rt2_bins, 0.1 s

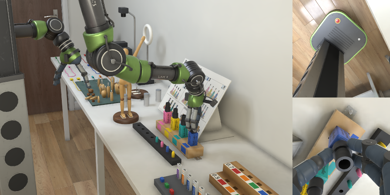R 530 -274 116, -8 -3 -100, -92 -39 8, 16, tips 0 -17 144, 12 16 146, -12 15 146. L 236 160 243, 0 0 -100, 57 -82 0, 126, tips 0 75 145, 12 -74 147, -12 -74 147. Base. Camera -415 -1144 697, 59 73 -34, 78 -63 1

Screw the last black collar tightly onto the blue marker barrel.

0 128 128 128 128 128 115 253 128 127 129 128 128 128 128 128 128 128 128 128 128 128 128 0 128 128 128 128 128 128 128 128 128 128 128 128
